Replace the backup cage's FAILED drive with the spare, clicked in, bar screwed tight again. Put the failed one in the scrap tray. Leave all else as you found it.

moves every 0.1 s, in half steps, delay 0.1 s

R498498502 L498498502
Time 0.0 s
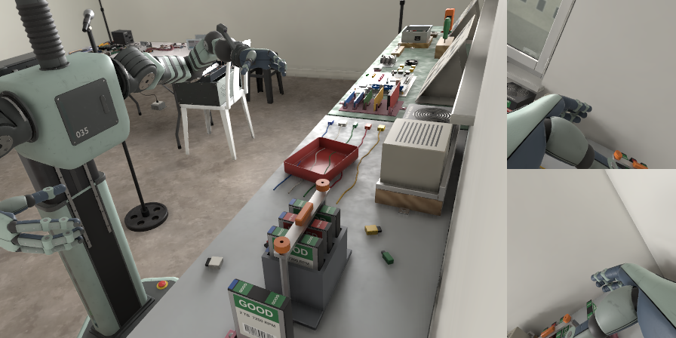C530 R424573360582510556555509417081t513490603i518589604m503590605r489590602e306588372 L495570495505519402400504495080t513510603i518411604m503411605r489410602e428591589

B504500501
B513500502
B526501504
R507504495 L507504495 B538501506
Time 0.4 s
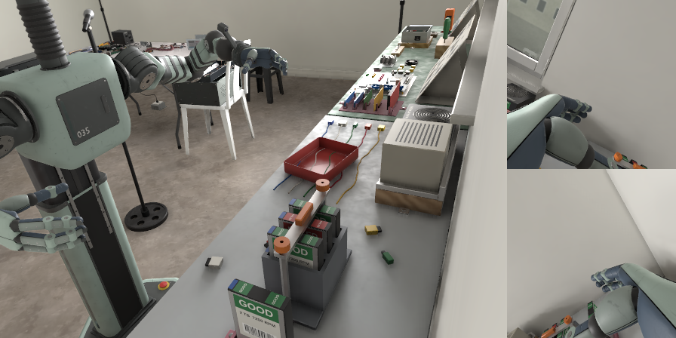C530 R428572359582510556556509417081t513490603i518589604m503590605r489590602e312588369 L498569494506519402400504495080t513510603i518411604m503411605r489410602e432591587

B547502508
B551502508
B553502509
B550501508
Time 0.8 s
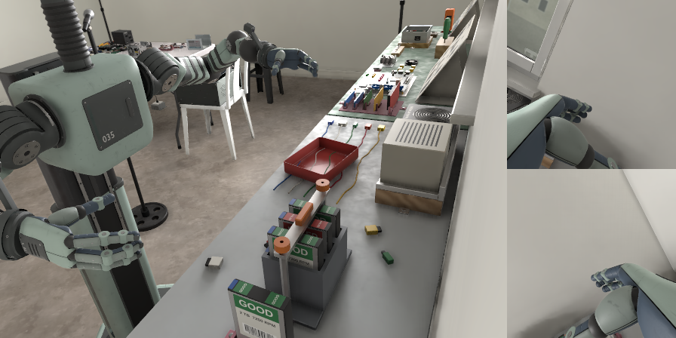C530 R453573349581510558558509419081t513490603i518589604m503590605r489590602e334588358 L520570486508519402400504492080t513510603i518411604m503411605r489410602e449591578

B544501507
B535501506
B525501504
B512501502
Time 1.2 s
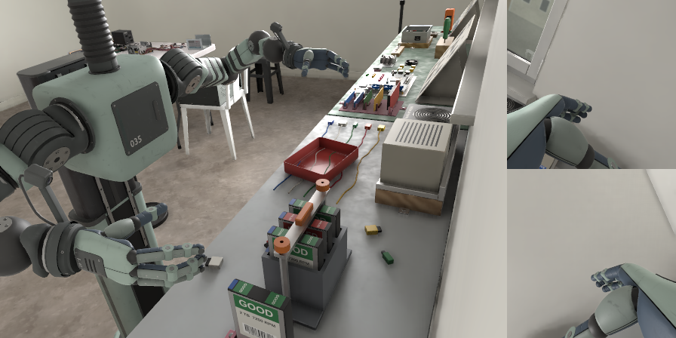C530 R470573343579510560559509420081t513490603i518589604m503590605r489590602e351588350 L534570481510519402401504490080t513510603i518411604m503411605r489410602e461592572

hold
hold
hold
hold
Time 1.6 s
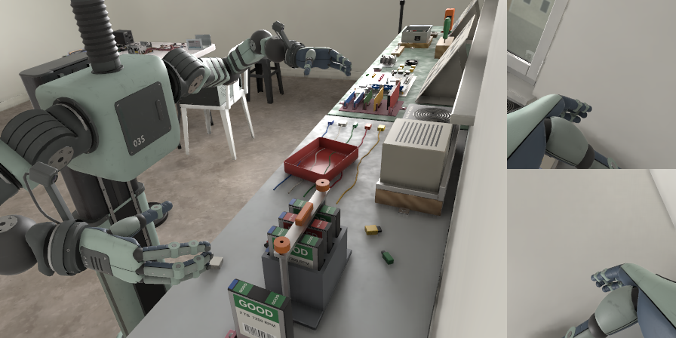C530 R469572344579510560559509420081t513490603i518589604m503590605r489590602e351588350 L533569482510519402401504490080t513510603i518411604m503411605r489410602e461592572

hold
hold
hold
hold
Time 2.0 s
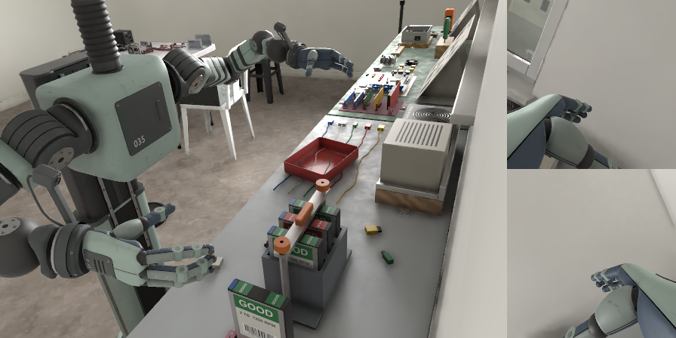C530 R470573343579510560559509420081t513490603i518589604m503590605r489590602e352588349 L534570481510519402401504490080t513510603i518411604m503411605r489410602e462591572

R496496502 L496496502
R498488500e500486500 L500488500e502486500
R500472500e500470500 L500472500e500470500
R500458500e502458500 L498458500e500458500
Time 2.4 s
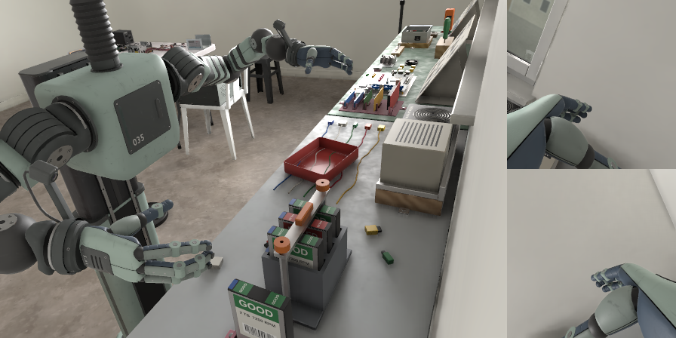C530 R470570343579510560559509420081t513490603i518589604m503590605r489590602e352585349 L534567481510519402401504490080t513510603i518411604m503411605r489410602e462588572

R498448502e502452498 L496448502e502452500
R496444502e502450498 L496444502e506450499
R496450502e502454498 L498452502e504454500
R498460500e500460500 L498460500e500460500
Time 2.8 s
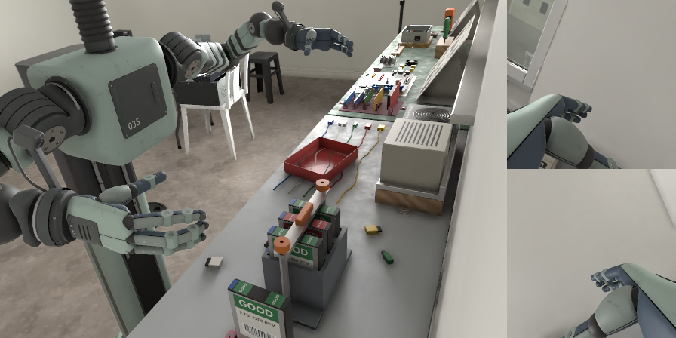C530 R470558343579510560559509420081t513490603i518589604m503590605r489590602e352574349 L534555481510519402401504490080t513510603i518411604m503411605r489410602e463578572

R498464500e500462500 L498462500e498462500
R498470500e498464502 L498470502e496466500
R498486502e498480502 L498486502e496482500
hold
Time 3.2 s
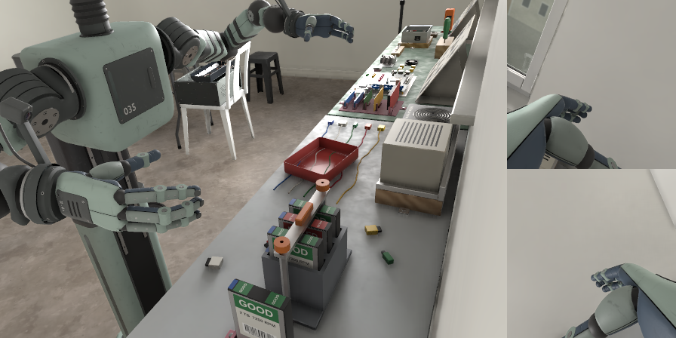C530 R470553343579510560559509420081t513490603i518589604m503590605r489590602e352568349 L534550481510519402401504490080t513510603i518411604m503411605r489410602e462572572

hold
R505502506499498506500t500501500i500499500m500499500r500499500 L501500494506504497500t500499500i500501500m500501500r500502500
R512508513498496514500t500504501i500496501m500495500r500495500 L502504486511512493500t500496501i500504501m500505500r500505500
R525518521495492527500t500508501i500492501m500492500r500492500 L507510473517524488500t500492501i500508501m500508500r500508500
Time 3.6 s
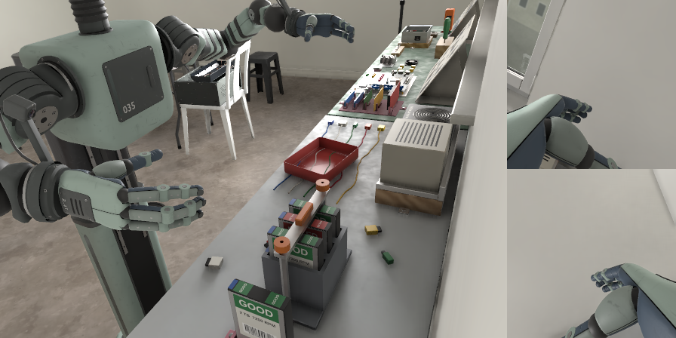C530 R471554344578515561560512421081t513491604i518587605m503588605r489588602e353564348 L534550479507523403400507495080t513509604i518413605m503412605r489412602e464569572

R538528532492488539500t500510501i500490501m500489500r500490500 L512516460524534483500t500490501i500510501m500511500r500510500
R549536541489488548500t500511500i500489500m500489500r500489500 L515522452528542477500t500489500i500511500m500511500r500511500
R551542544486488554500t500511500i500489500m500489500r500489500 L516528446529548473500t500489500i500511500m500511500r500511500
R550546549482492556500t500511500i500489500m500489500r500489500 L514530448527550469500t500489500i500511500m500511500r500511500
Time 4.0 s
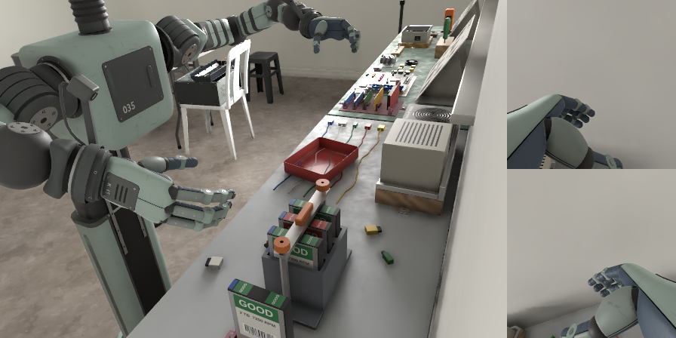C530 R480561351565540565561525424062t513502605i518576605m503577605r490577602e362548342 L536555470486540409405519523062t513498605i518424605m503423605r490423602e471560571

R546548549478496557500t500505500i500498500m500498500r500494500 L510530451524548467500t500495500i500502500m500502500r500506500
R542548552474498555500t501520498i500490499m500494499r500494500 L507530453522548465500t501481498i500510499m500506499r500506500
R541550556470500552500t500502500i500498500m500498500r500499500 L503532455520550465500t500498500i500502500m500502500r500501500
R541550560465502548500t500504500i500497500m500498500r500497500 L501534458518550466500t500496500m500502500r500503500
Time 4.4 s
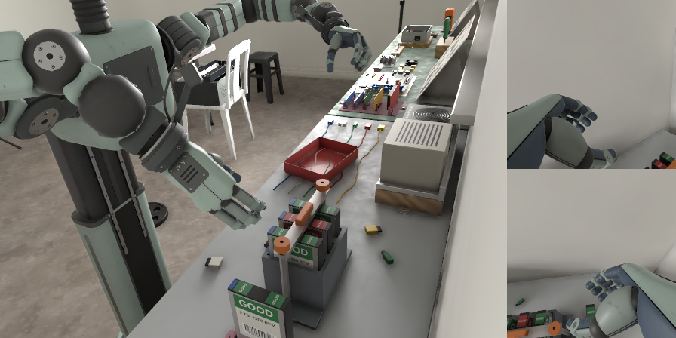C530 R489574362538573556550535421040t513516604i518567605m503569605r490568602e388520343 L539563460468562429428532561040t513485604i518433605m503431605r490432602e485542562

R539550564461504545500t499495500m500498500 L501536458516550464500t499505500i500499500m500502500r500501500
R538552568456504539500m500498500 L497534460514550464500m500502500
R534552573451502534500t500498500 L494534462512550464500t500502500
R528548573453500526500 L490532465510552465500
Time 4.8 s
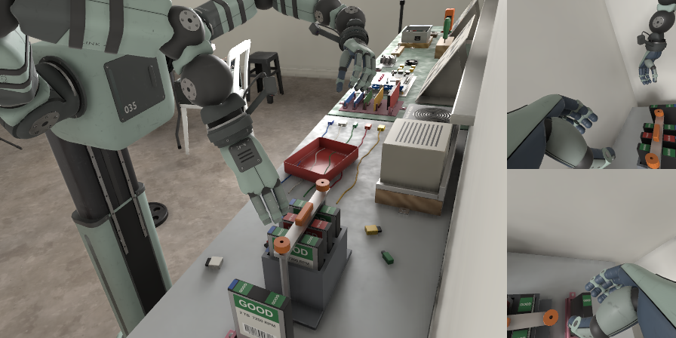C530 R499588377509597524536519409041t512513604i518566605m503567605r490566602e431503370 L539572450464581454472538588041t512487604i518434605m504434605r490433602e499530543

R522540566460500517500 L488532467508554467500
R511528545471500509500 L486530467508554467500
R503516526483498506500 L486528465506554467500
R499506510492498503500 L484528466507556469500
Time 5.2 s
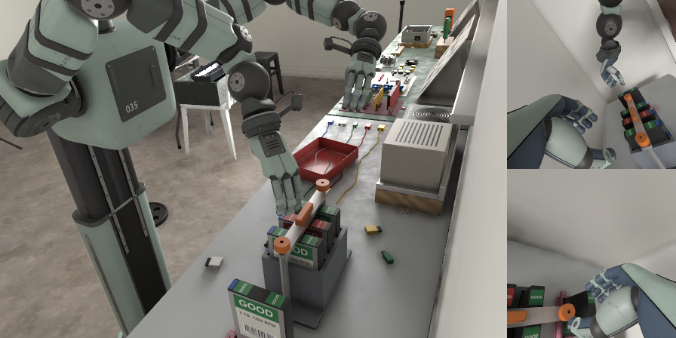C530 R503594387500600502535502406041t513513604i518566605m503566605r490566602e445506388 L538579445470591471514534593041t513488604i518434605m504434605r490433602e505526529

R496502500 L482530468507558473500
L485528472505558473500
L485526474503558475500
R498498502 L483524476503558477500
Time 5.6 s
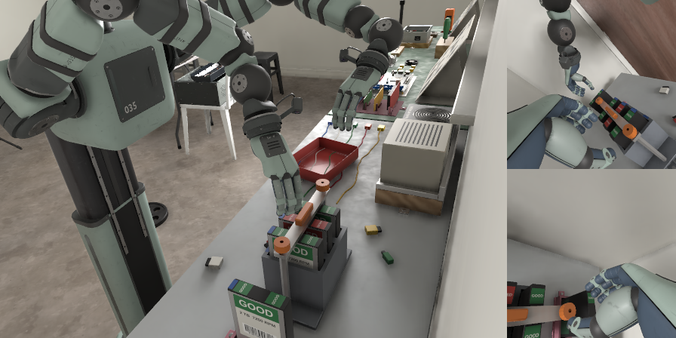C530 R502595387500600500535500406041t513513604i518566605m503566605r490566602e447507392 L536587437482598488564521574041t513488604i518434605m504434605r490433602e509525505

L481522476504560479500
L481522476504562481500
L481520474502560482500
L481518476502554484500
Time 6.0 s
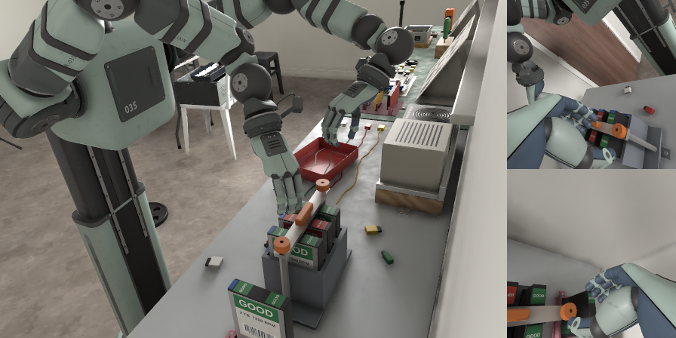C530 R503595387500600500536500407041t513513604i518566605m503566605r490566602e447507392 L533592432493600496593508537041t513488604i518434605m504434605r490433602e507527487

L484516480505548487500
L486510487503536492500
L491506493502522496500
L494502499502510498500
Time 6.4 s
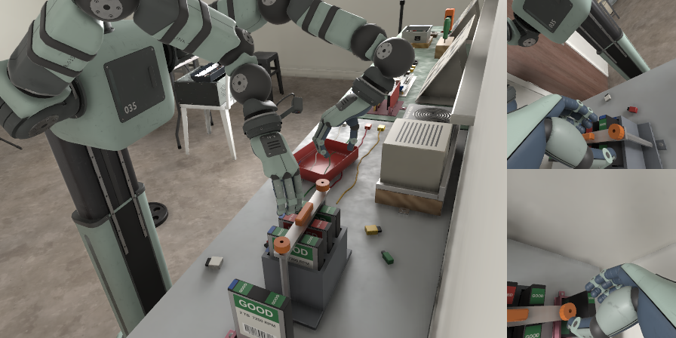C530 R502595387500600500536500407041t513513604i518566605m503566605r490566602e447507392 L531595429499600500600501509041t513488604i518434605m504434605r490433602e505530477

hold
hold
hold
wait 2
R494498501 L494498503
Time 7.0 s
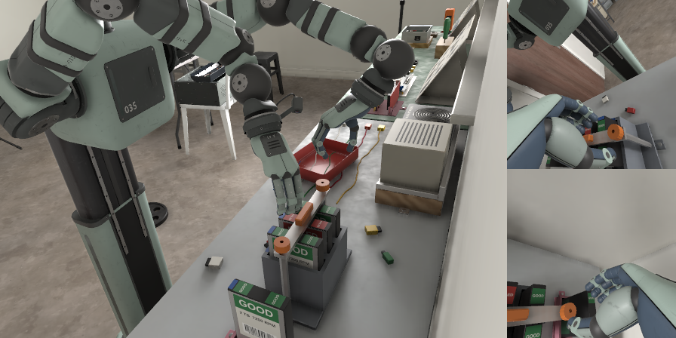C530 R502595387500600500536500407041t513513604i518566605m503566605r490566602e447507392 L531595429500600500600500508041t513488604i518434605m504434605r490433602e505530477

hold
hold
hold
R495510494 L490508499t500499500r500501500
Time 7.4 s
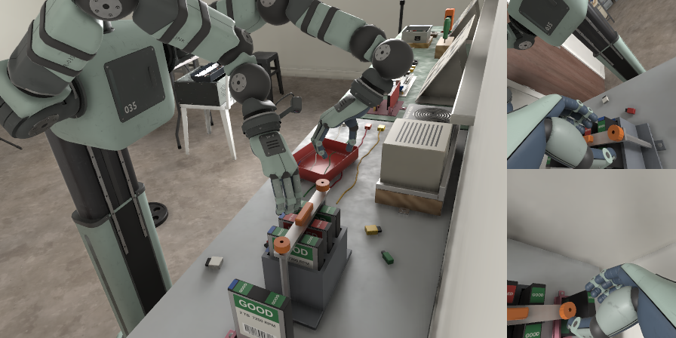C530 R502595387500600500536500407041t513513604i518566605m503566605r490566602e447506392 L530595429500600500600500508041t513488604i518434605m504434605r490433602e505530477

R493524489i500499500m500499500 L482524498i500501500
R488544481 L471546493
R485560476500502498500 L465560492
R488560479 L469560493
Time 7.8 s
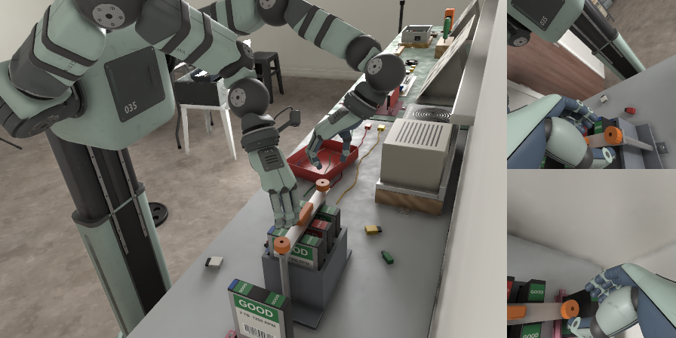C530 R500604383500600500535500406040t513513604i518565605m503565605r490566602e449511389 L525604428500600500600500508040t513487604i518435605m504434605r490434602e504531475

R490550487 L479554496
R494540497 L488542499
R496528500t500502500i500498500m500499500r500498500 L494530503t500499500i500502500m500501500r500502500
R498514502500498500500t500505500i500494500m500495500r500495500 L496514502t500495500i500505500m500505500r500505500
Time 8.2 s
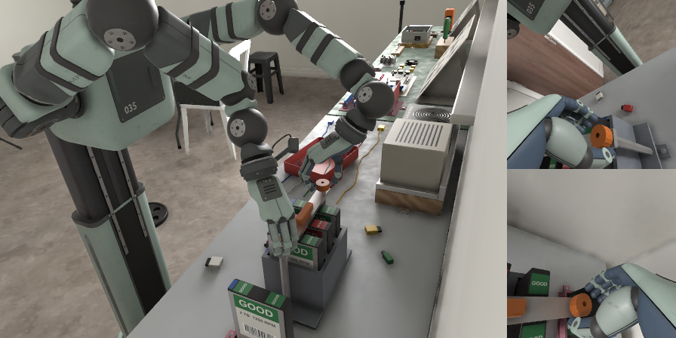C530 R500613382500600500535500406040t513513604i518565605m503565605r490566602e452517387 L523614427500600500600500508039t513487604i518435605m504434605r490434602e504535473

Rt500508500i500491500m500492500r500491500 Lt500492500i500508500m500508500r500509500
Rt500510500i500495500m500490500r500495500 L496498500t500490500i500505500m500511500r500505500
R496498498500502500500t500504500i500494500m500495500r500495500 Lt500496500i500505500m500505500r500505500
Rt500503500i500499500m500501500r500496500 Lt500499500i500505500m500505500r500504500
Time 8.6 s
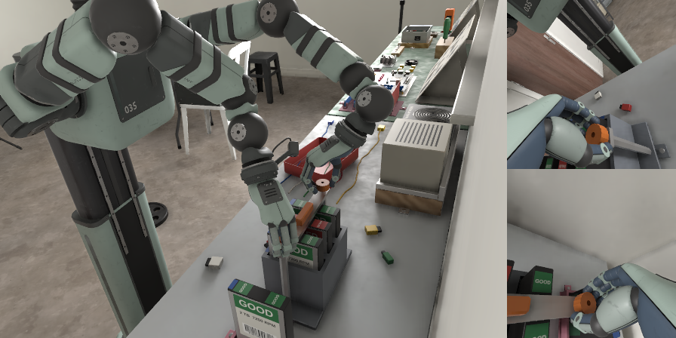C530 R500614381500600500535500406025t513521605i518558606m503558606r490559602e452517387 L523615427500600500600500508024t513480605i518442605m504443605r490441602e504535473

Rt500506499i500495499m500497499r500495500 Lt501486496i500508498m500503498r500505500
Rt502521493i499488496m500492497r500494500 Lt503470488i499516495m500508497
Rt502523491i499486495m500491497r500496500 Lt505461480i499520491m500511495
R496498500500496500500t502525491i499484495m500491497 L496498500500496500500t503469487i499516494m500509497
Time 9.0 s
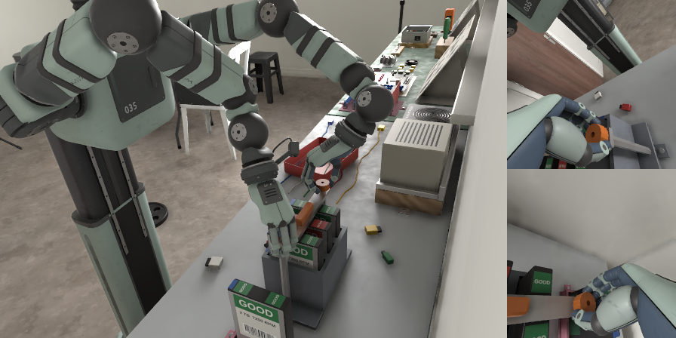C530 R500614382500600500535500406021t513524604i518557605m503558605r490552602e452517387 L523615427500600500600500508020t514476604i517444605m503443605r490446602e504535473

R496498500500470500500t502522491i500485495 L494498501500470500500t502476491i500515495r500503500
R496498498500440500500t502521492 L494498499500440498500t501478492i500514496
R496498500502418500500t502520493i499487496m501492498 L494498497500418498500t501480493i500513496m501508497
R496498500502406500500 L494498497500406500500t500483495i500511497m501507498e512458569
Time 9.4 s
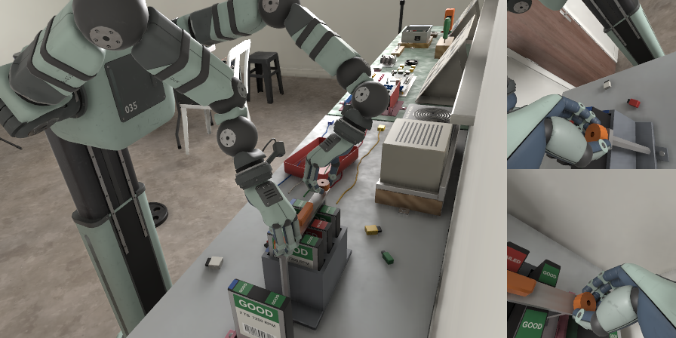C530 R499614382499600500562500422021t513524604i519556605m503558605r490552602e449515383 L523615427500600500592500538020t514477604i517444605m503443605r490449602e505531477

R496498500502402498500t501518494i499488497m501493498 L494498497500404500500t500484495i500510497
R496498500502404498500t501517495i500489497e440494430 L496498496500406500500t500482494
R498498500502404500500t501519494i500488497 L498498496500404500500t501480494i499510497
R498498502502398500500t501520493i499487496 L498496496500400500500t501480493
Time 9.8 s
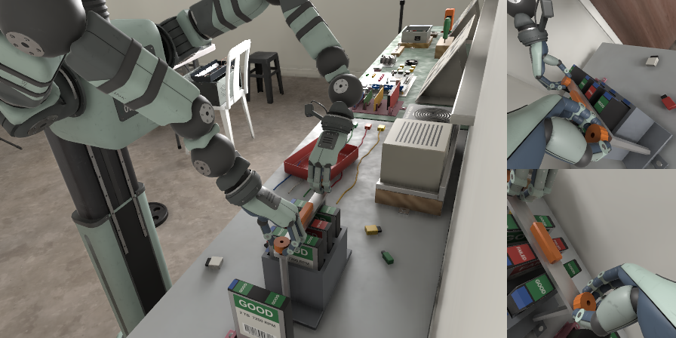C530 R499614381499600500600501492021t513523604i518556605m503558605r490552602e433512364 L522615427500600500534500594021t512478604i518445605m503443605r490449602e506520494

R498498502502394498500t501518494i499489497 L500498496502396500500t502479493
R500498502502390498500t501513496i499493498m501495498 L500498496502394498500
R500498502502394498500t501515495i499492497 L502498498500396498500
R500498502502398498500t502517495i499491497m501494498 L502498500500398498500e480484448
